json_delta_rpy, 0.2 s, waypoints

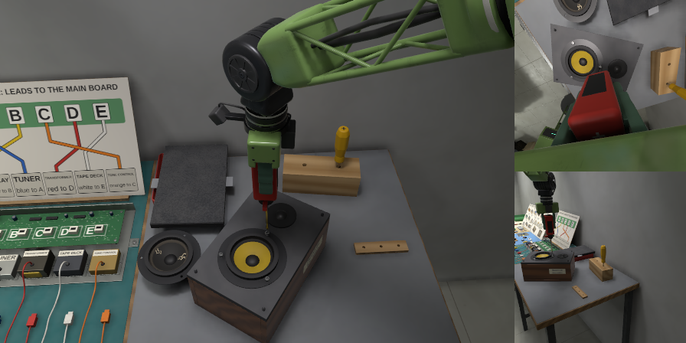R 813 123 286, 0 0 -100, 71 -70 0, 41. Base. Camera 423 446 840, 55 -42 -72, -63 -78 -2

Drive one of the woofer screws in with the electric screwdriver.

{"arm": {"position": {"x": 0.4, "y": -0.7, "z": -1.8}, "rotation": {"roll": 0.3, "pitch": -0.1, "yaw": 0.2}, "grip": 0.31}, "base": {"forward": 0.0, "left": -0.1, "turn_left": 0.0}}
